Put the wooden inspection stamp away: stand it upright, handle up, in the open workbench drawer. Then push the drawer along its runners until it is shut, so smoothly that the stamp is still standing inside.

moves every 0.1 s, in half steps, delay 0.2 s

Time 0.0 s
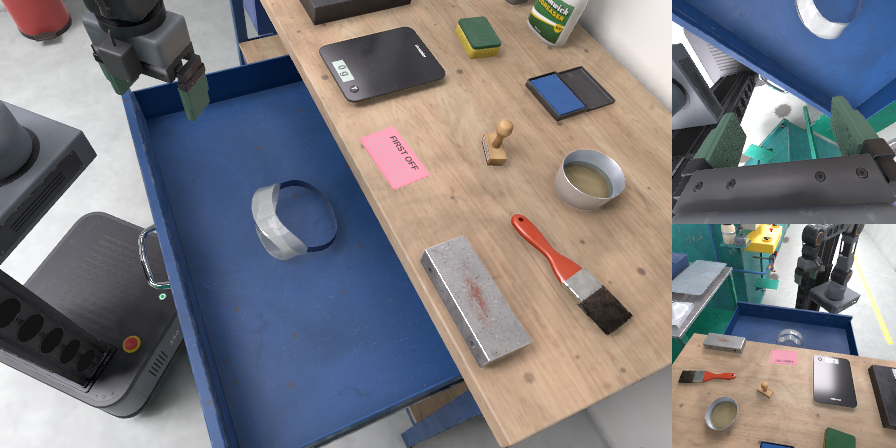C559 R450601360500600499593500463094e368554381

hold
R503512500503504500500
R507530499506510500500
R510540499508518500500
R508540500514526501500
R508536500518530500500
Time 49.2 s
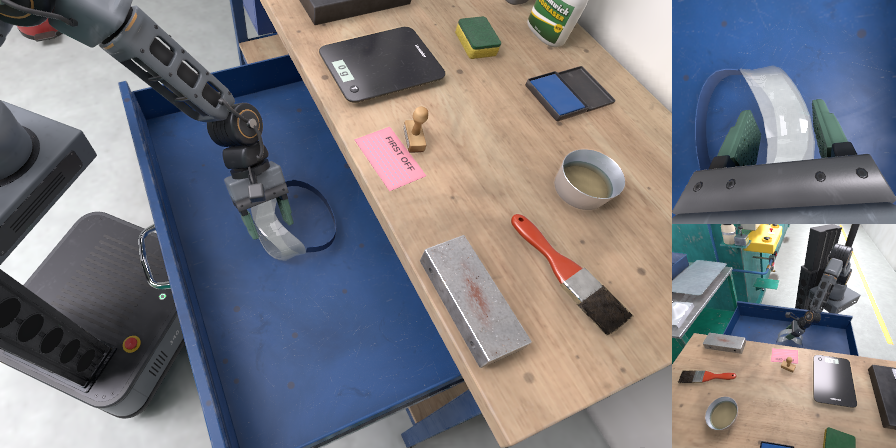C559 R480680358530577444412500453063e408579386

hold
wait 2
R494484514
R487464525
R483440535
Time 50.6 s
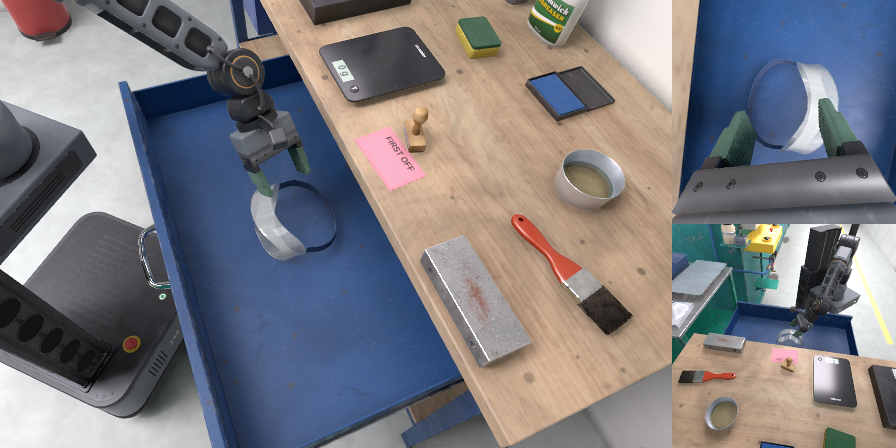C559 R488658370540580455426499433070e399569389

R562462524500466494500
R564464526500466492500
R565466527500464492500
R565466527499466490500
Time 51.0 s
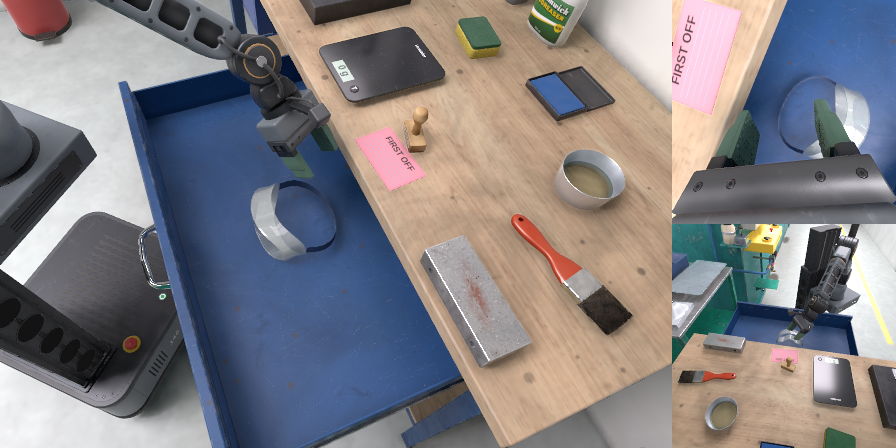C559 R502649375552579469447502415062e400571388

R564468529498468489500
R562468530496468487500
R562470530495468486500
R562472530495470483500
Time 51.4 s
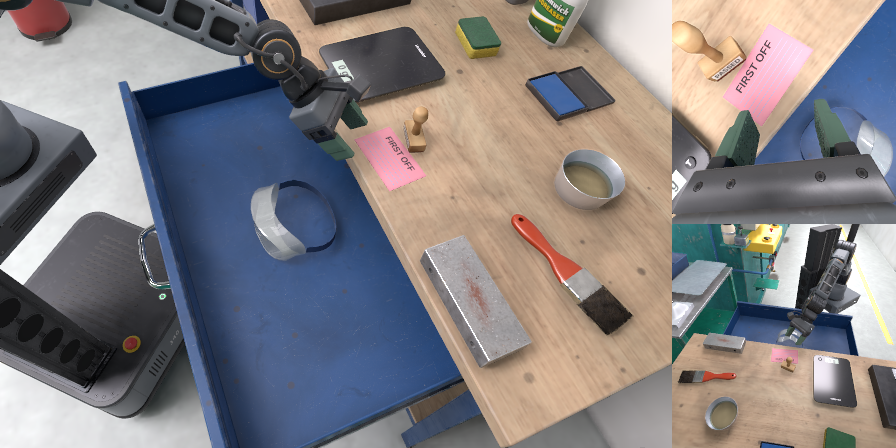C559 R516642382564575484470504405062e404575388

R561472529494472481500
R559472530493472480500
R554474530493476480500
R533484519495486488500
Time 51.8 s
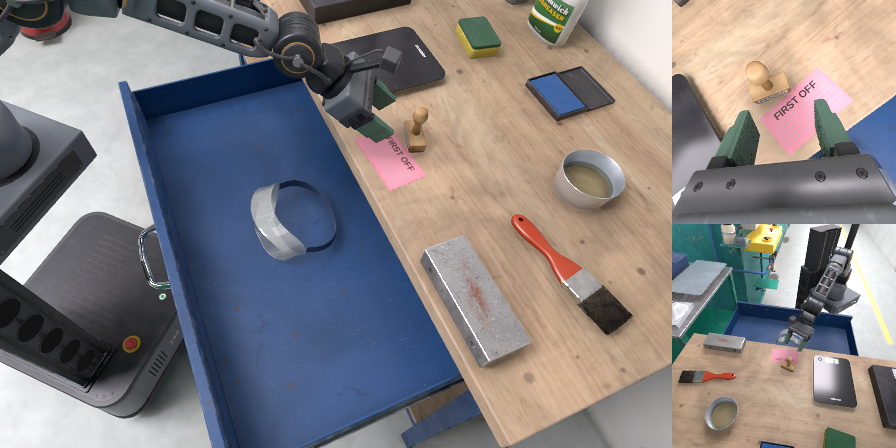C559 R530636389575566497493503400062e410581388

hold
hold
hold
R514508501
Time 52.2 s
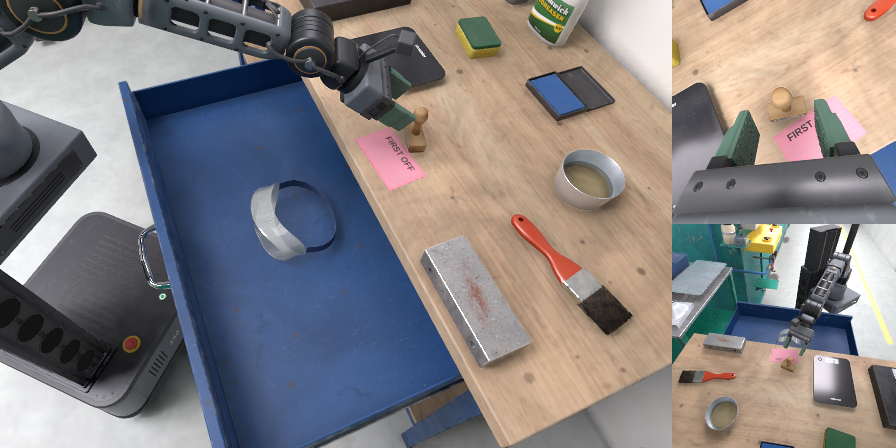C559 R536633392580560502502500400062e413586388

R528516501
R540524502
R545524502500498500460
R541522501500498500460
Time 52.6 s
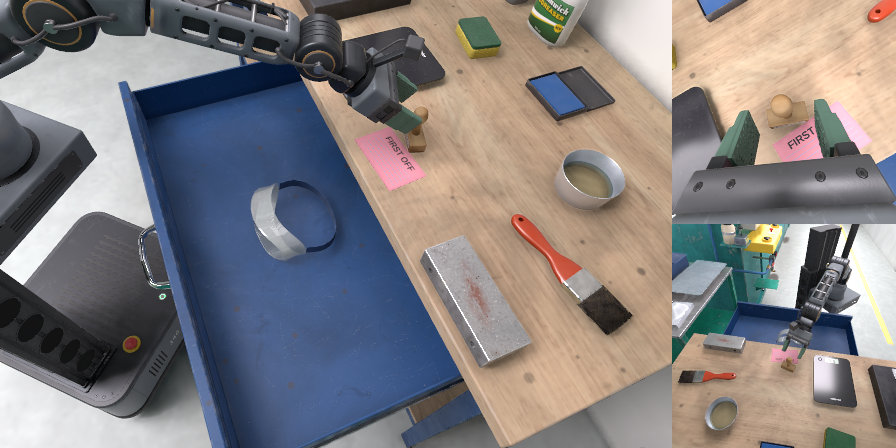C559 R540635393580560502502500400062e416590389

R530516500500500500460
R516506499
R506502500500500497460
R500500500500500497460
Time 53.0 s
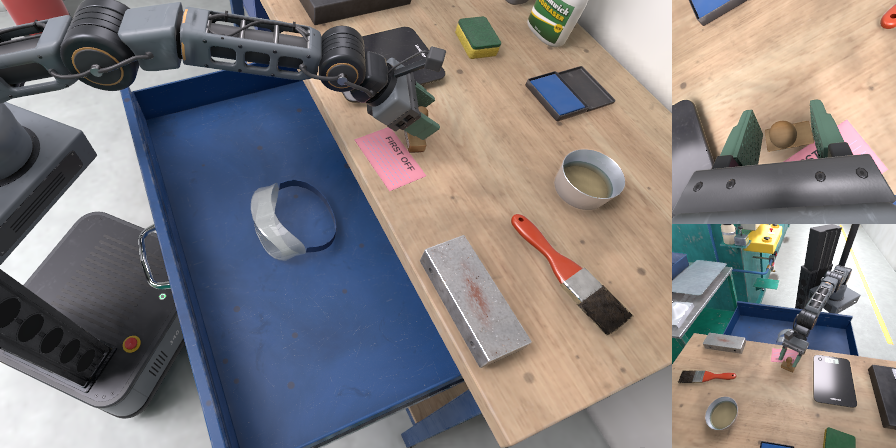C559 R548639393579561502503500400050e423607389

R499498501500500500464
hold
hold
hold
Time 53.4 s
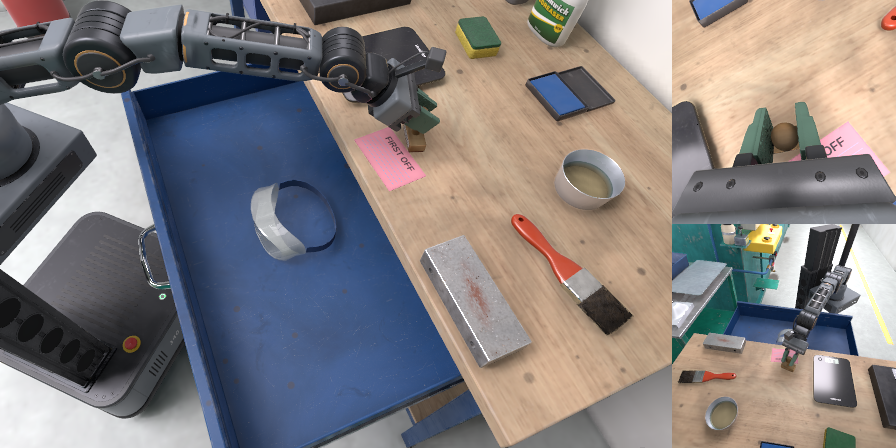C559 R548639393580560502503500400026e423608389

R499480496
R495462486500502500500
R481462455500508500500
R470474425500514500500
R462484405500520500500
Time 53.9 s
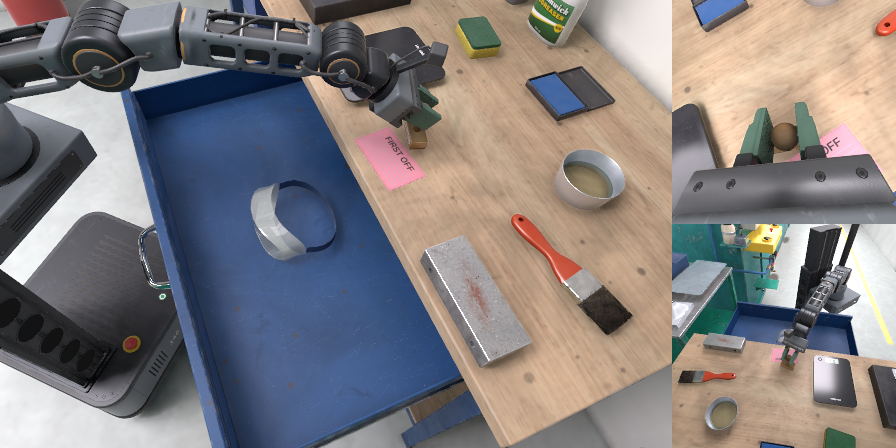C559 R547635392580560502502500400026e423606388

R458496400500524500500
R457500399500524500500
R459500397500524500500
R460500399500526503500
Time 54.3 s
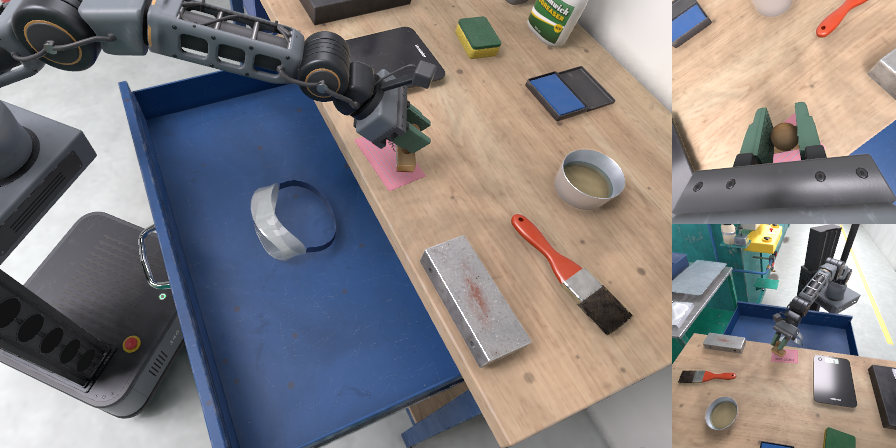C559 R540632372580560491488500401026e416591382

R459500397500526503500
R459500397500526500500
R458500400500526500500
R458502400500524500500
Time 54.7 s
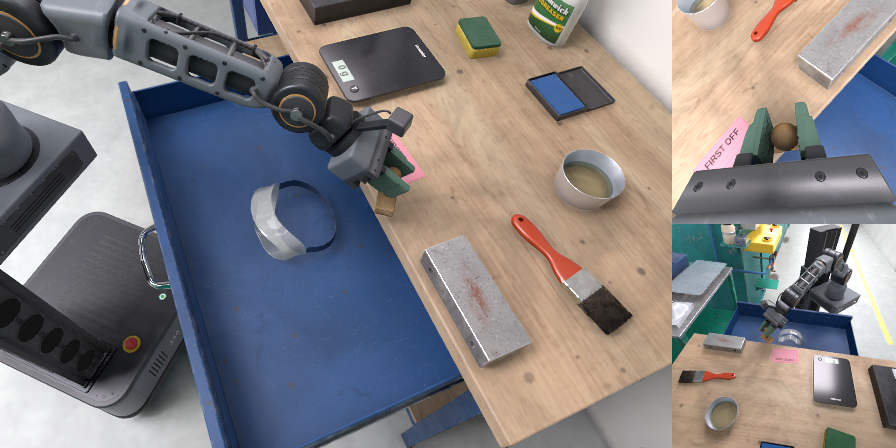C559 R531632349576561476470500405026e411585375

R458508400500524500500
R460522402500526500500
R461536409499526501500
R465558419499526501500
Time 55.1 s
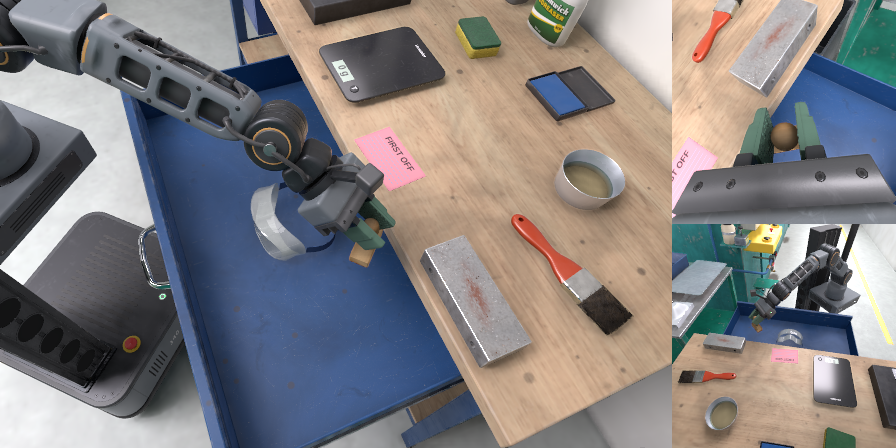C559 R522633327570560462452501412026e408582369

R471576435500526500500
R480592454501524501500
R485598471501524501500
R491600487500522500500
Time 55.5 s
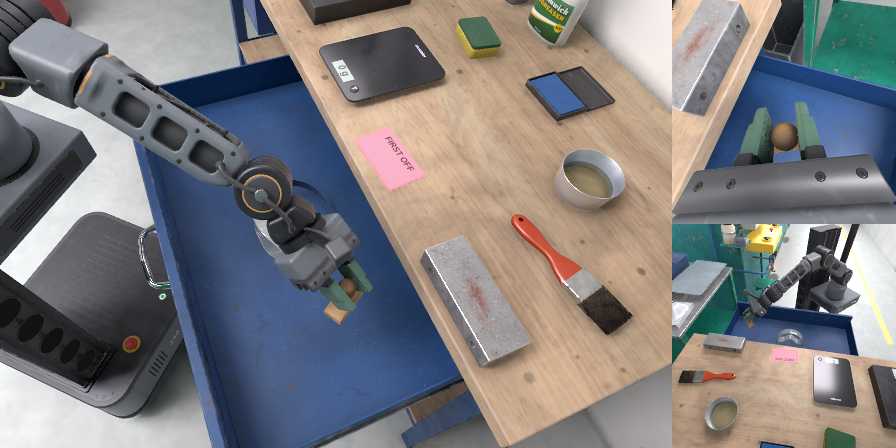C559 R514645308561560448435500424026e409587363

R497592497500516500500
R499572499500510500500
R499548499
R499524501
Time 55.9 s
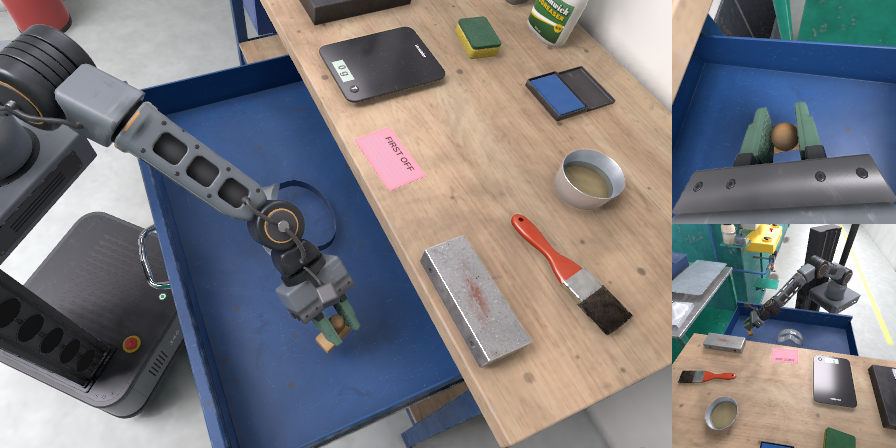C559 R512667304552561440424500435026e415599361

hold
hold
hold
R500514500
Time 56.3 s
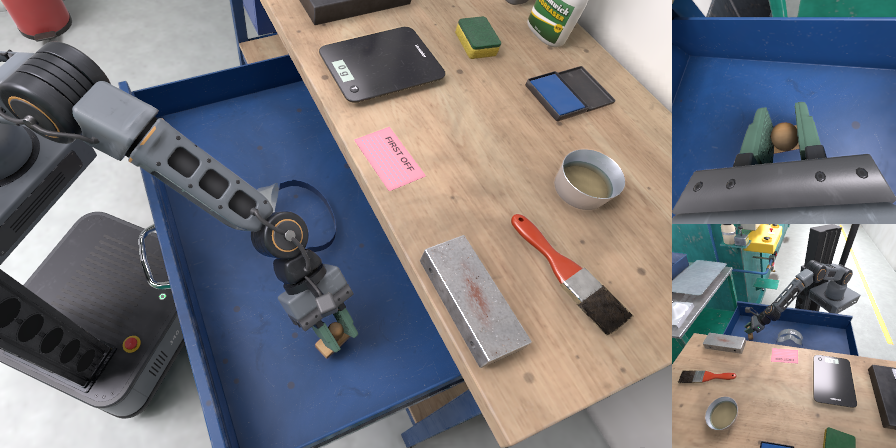C559 R512673304551560439423500436026e417603360

R500526500
R500522500
R499512501500500500532
hold
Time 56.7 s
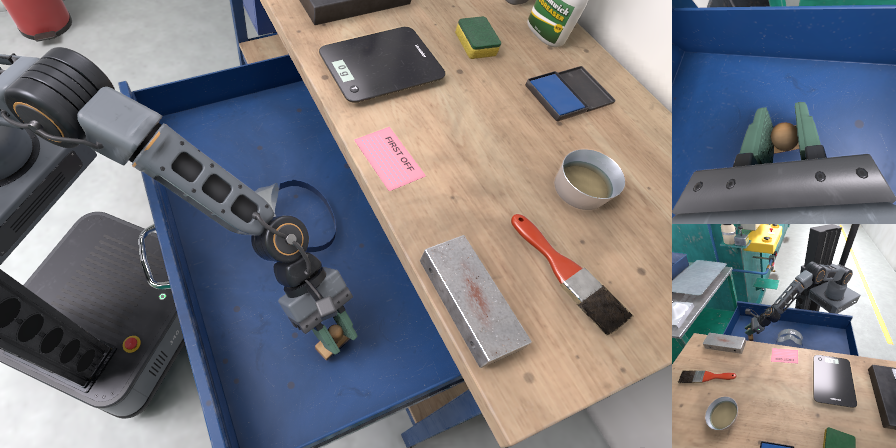C559 R513677304551560439423500436026e418605360

R500504500
hold
hold
hold
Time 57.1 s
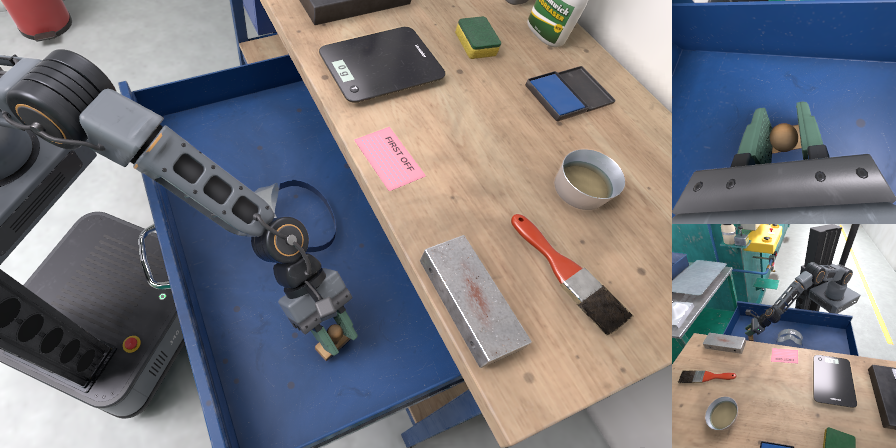C559 R512678304551560439423500436034e418606360

hold
hold
hold
hold
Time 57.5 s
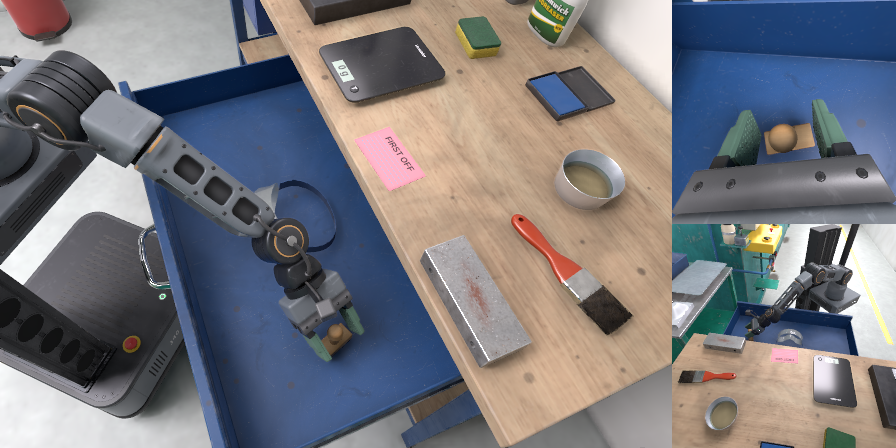C559 R512678304551560439423500436058e418606360

R488478514497488503500
R472454528495474507500
R451440526500468508500
R431444516507468510500
R416446514514468506500
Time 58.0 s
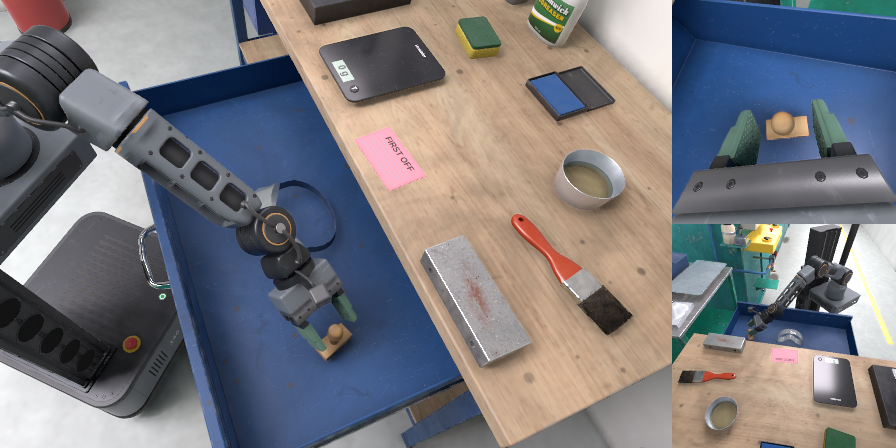C559 R508671308557561444432496427058e415598361

R406450515520470501460
R403456515523472498460
R400462518523472496460
R398472522519470497500
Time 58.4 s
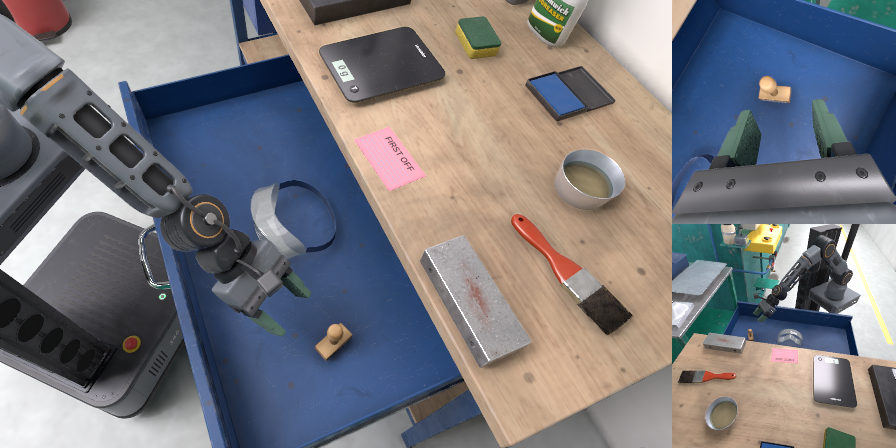C559 R490659310565568466451503413058e400577360

R397480523513468502460
R393490524510468508460
R391500526506468513500
R394512529506468516500
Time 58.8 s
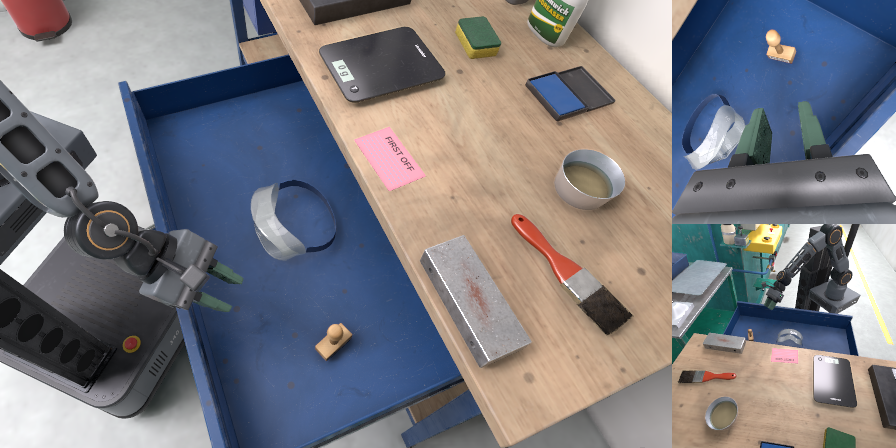C559 R467654315570571489472513405028e383565360

R396526531506470519500
R401540533506470522500
R405552535507470523500
R410560535509470522500
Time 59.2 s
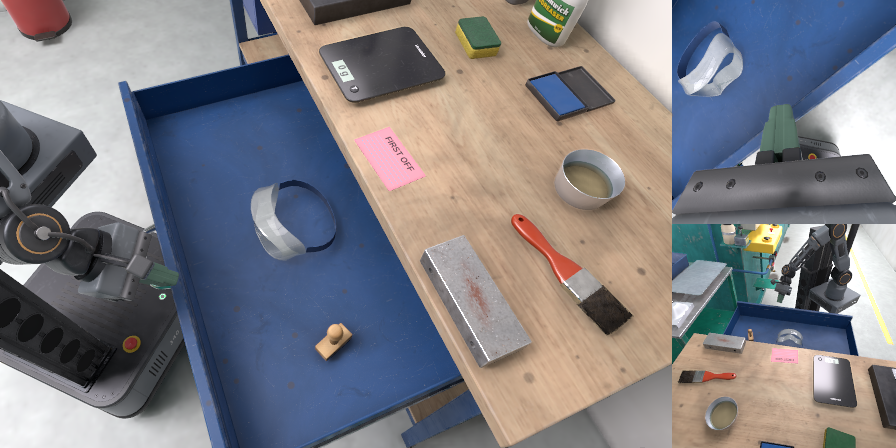C559 R443658321560579508493515401000e372559361

R416566538509470522500
R423570540509470522500
R434572541509470519500
R454568539508472515500
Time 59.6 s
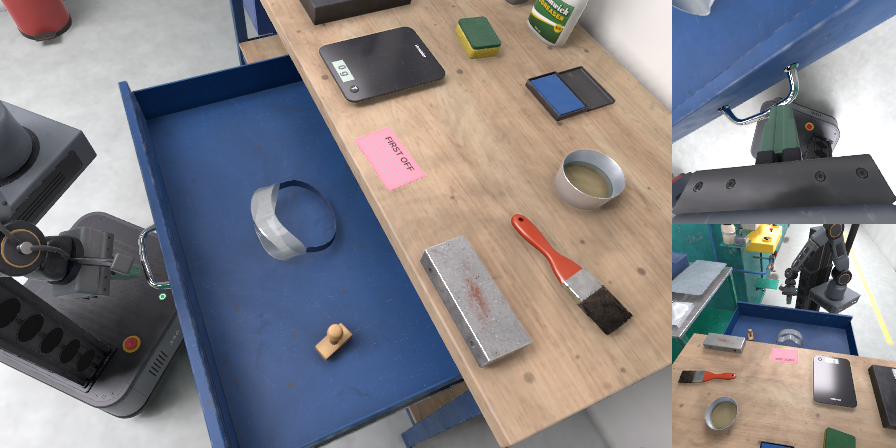C559 R424671329543587524512521403000e371560358

R473558535505474512500
R488534522504484507500
R498512507
hold
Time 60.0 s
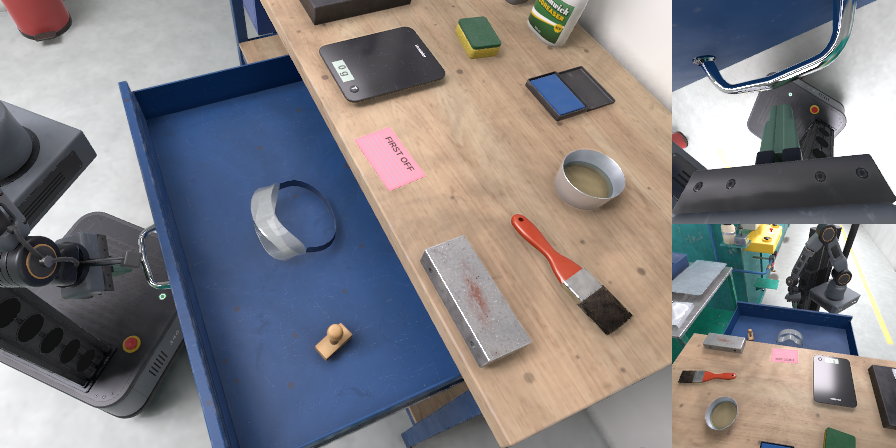C559 R415685337527589536529528408000e376565351

hold
R512500505
R525500510501498499500
R529500511
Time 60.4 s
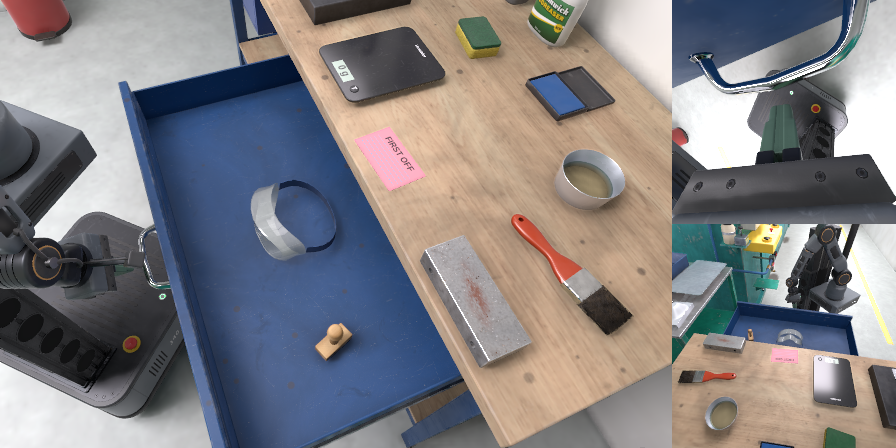C559 R415686337527589536529529409000e377567350

R530500513500498497500
R539500516
R553500523500500497500
R564500526502500496500
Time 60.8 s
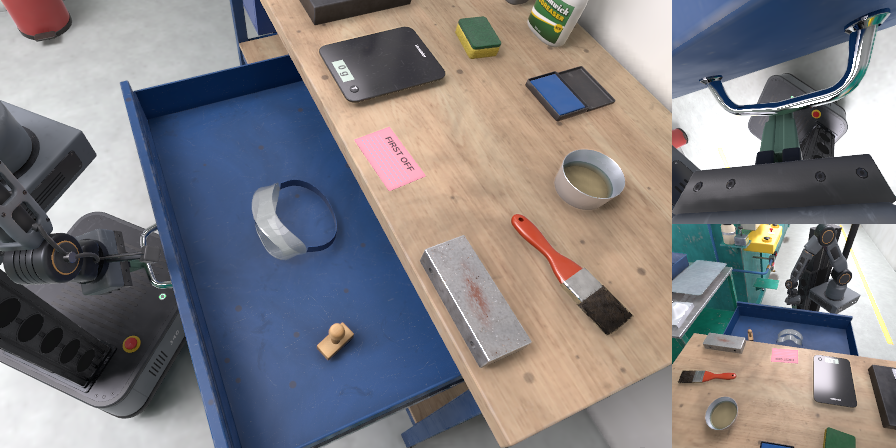C559 R422686340527589537531529409000e380567351

R572500529502500496500
R580500532500500494500
R582500534500500494500
R580502532500500494500
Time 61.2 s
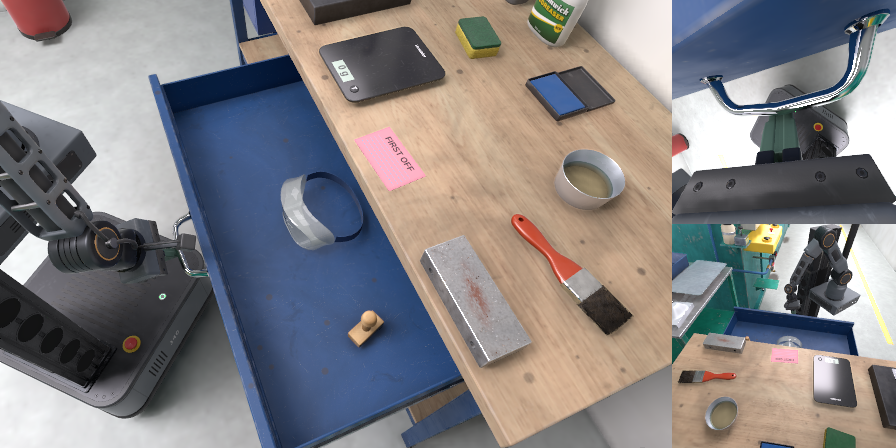C559 R437686346530588538532528410000e386569354

R580502532500500494500
R580500532500500494500
R580500532500500494500
R580500532499500493500
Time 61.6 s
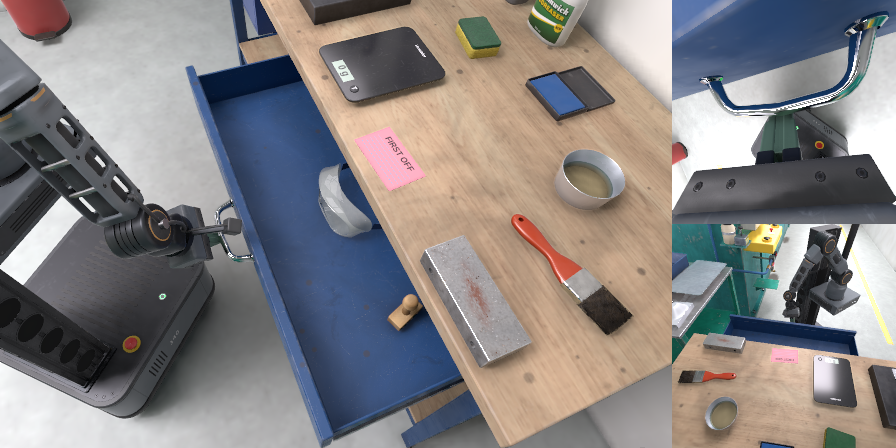C559 R455686354534586538533527410000e395573358

R583502533500502492500
R582502531500502492500
R580502532500502492500
R582500534500502492500
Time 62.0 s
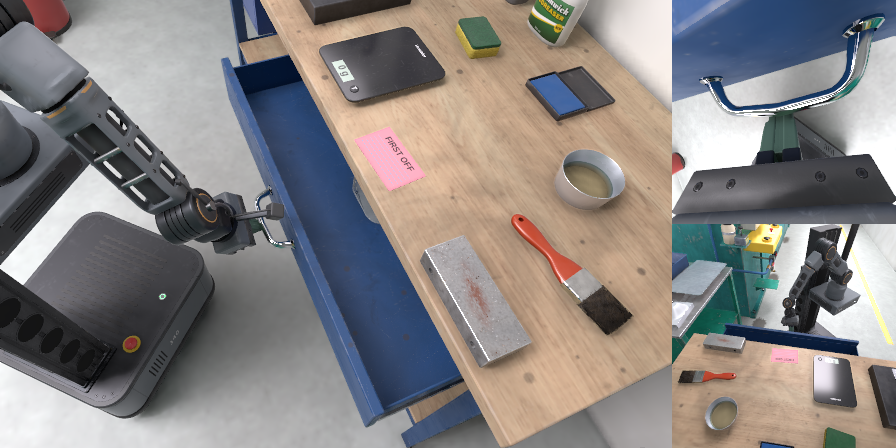C559 R473686362538584538534526410000e403579363

R583502533500500492500
R582502531499502490500
R580502532501502489500
R576500531501502489500
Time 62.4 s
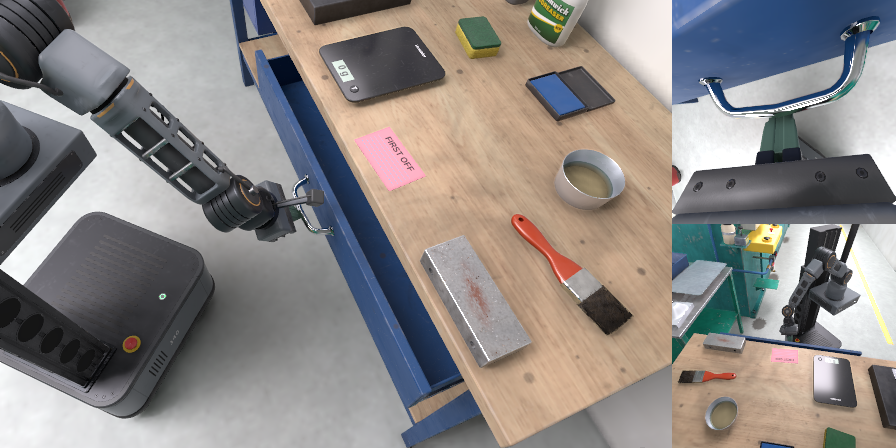C559 R492686369544581538535524409000e410586367

R569500526501504489500
R560502524501504489500
R551502521501502489500
R542502516500502492500
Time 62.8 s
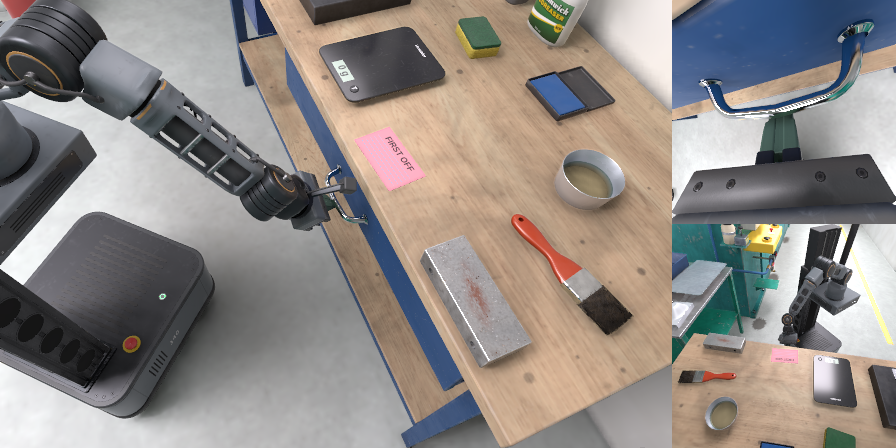C559 R508687376552577538535522409000e417595371

R532500512500502492500
R525500510502502490500
R521500508503502489500
R519500507502502493500
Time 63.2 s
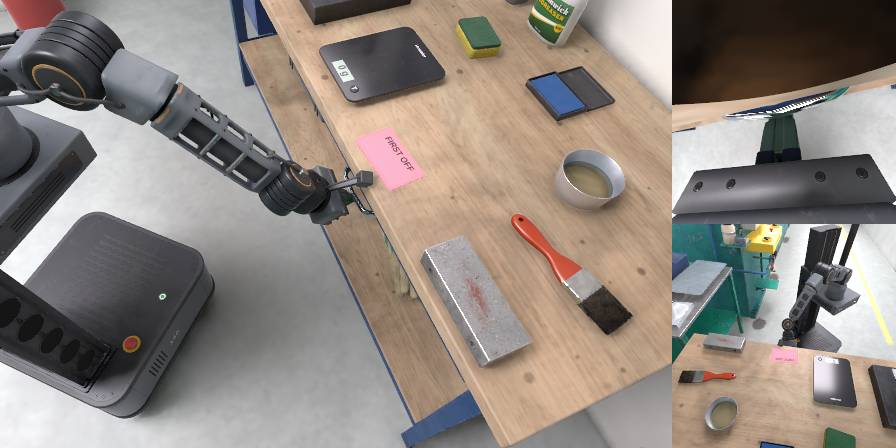C559 R516687380557573538535520408000e420601373

R517500507
R512500505
hold
hold
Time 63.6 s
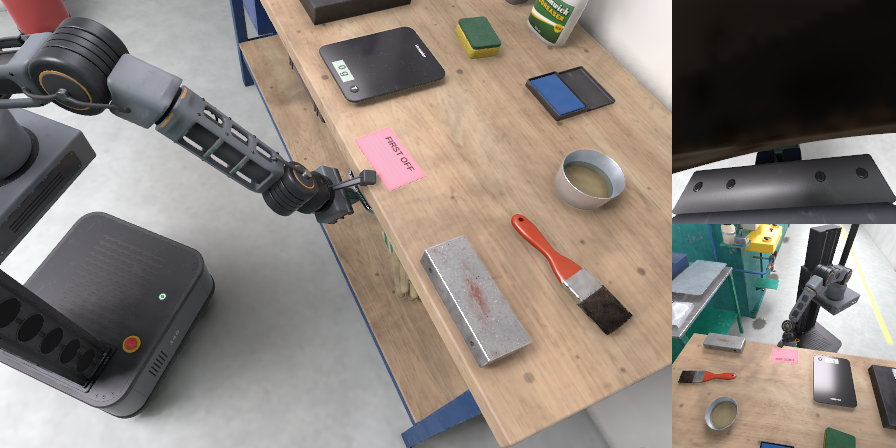C559 R519687381560570538535520408000e421604373

R497494497500500500540
R481488491500500500540
R453478481500500500540
R432476472500502500540
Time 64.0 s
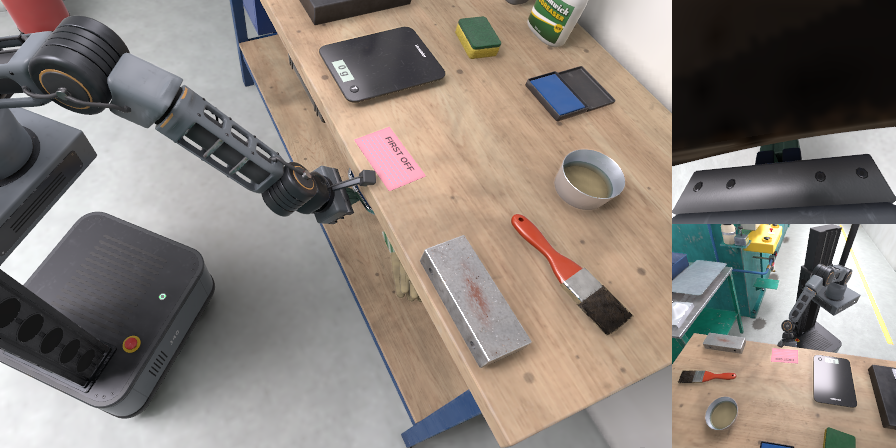C559 R519687381561570538535520408000e421603373

R428476471500500500540
R431478471500500500540
R445482477500500500540
R463490485500500500540
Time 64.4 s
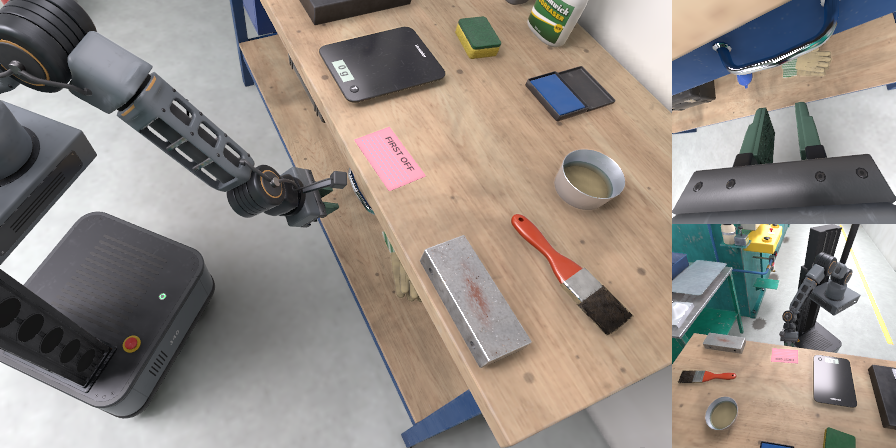C559 R505681375561570538535519408031e414591371

R481496493500500503540
R493500498500500503540
R500500500500500500532
hold
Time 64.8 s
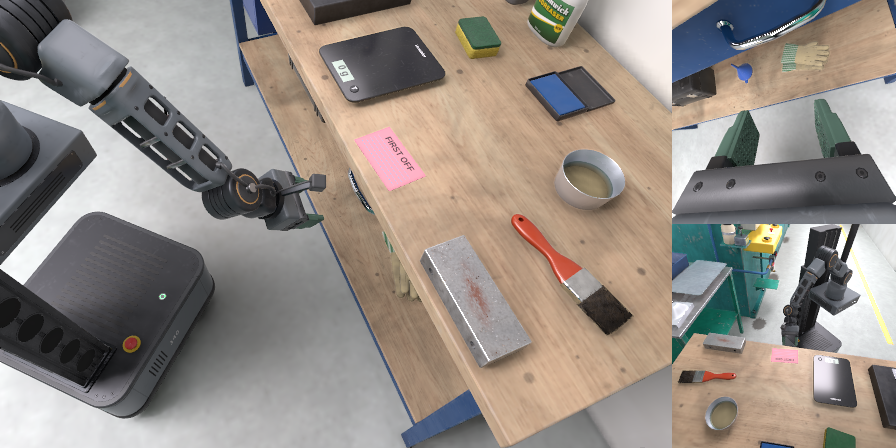C559 R498679372561570538534520408067e410585369

hold
hold
hold
hold
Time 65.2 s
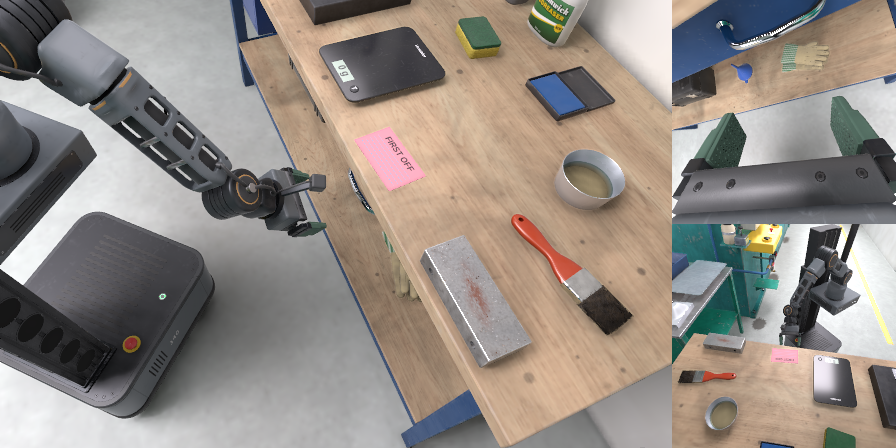C559 R498679372561570538534520408094e410585369

hold
hold
hold
hold
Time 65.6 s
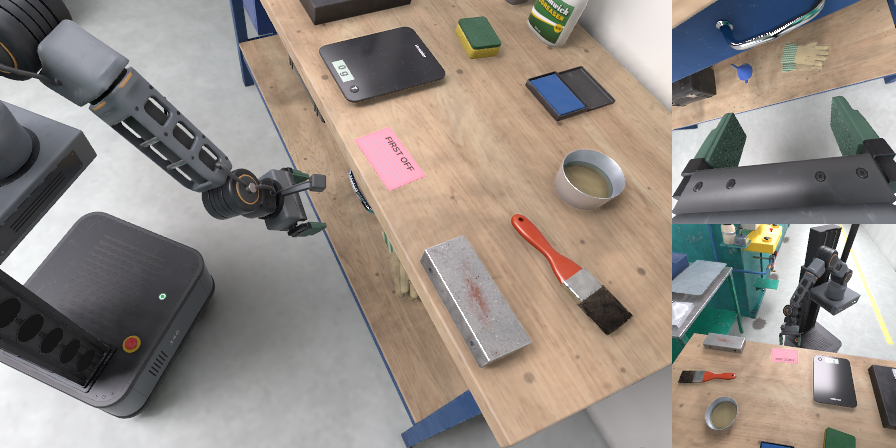C559 R498679372561570538534520408094e410585369

hold
hold
hold
hold
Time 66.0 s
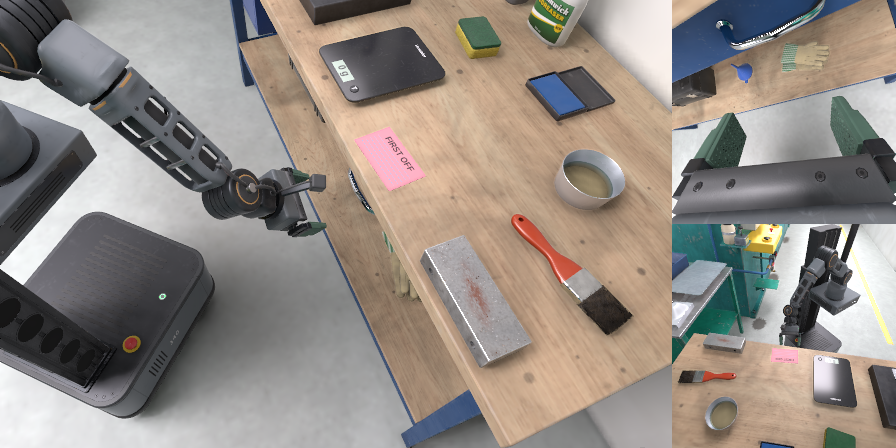C559 R498679372561570538534520408094e410585369

done
